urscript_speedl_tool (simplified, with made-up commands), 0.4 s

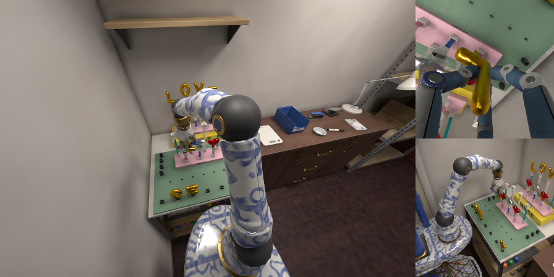R -115 555 492, -3 100 8, -97 -1 -24, 13, tips 0 -17 146, 12 8 145, -10 7 145. Base. Head -14 45. Camera 813, 0 71 71, 100 0 0

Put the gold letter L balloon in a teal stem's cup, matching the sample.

speedl(in_tool([-0.174, 0.112, -0.100, -0.01, -0.01, -0.02]), a=5)
rq_move(255)
set_thumb([0.000, 0.000, -0.002])
set_index([0.000, 0.000, 0.000])
set_middle([-0.003, -0.003, 0.000])
set_base([0.000, 0.000, 0.000])
set_head([0.00, 0.00])
